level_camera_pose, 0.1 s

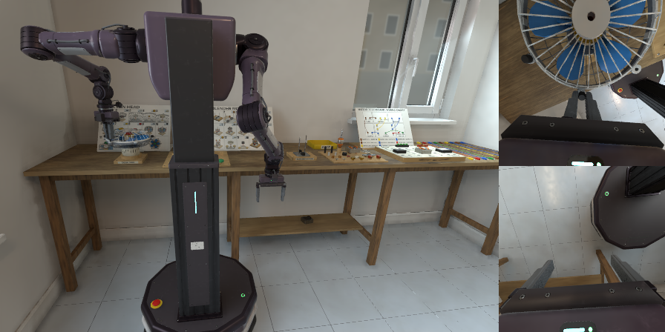R 117 542 1139, 0 100 0, -99 0 -15, 110. L -672 281 1243, 1 100 0, 93 -1 -36, 13. Base. Camera 1184, 1 31 95, 100 -3 0
R529636535500600500401500485110 L332570561501600500593499464013 B500500500

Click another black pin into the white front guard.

L332571561501600500593499464000
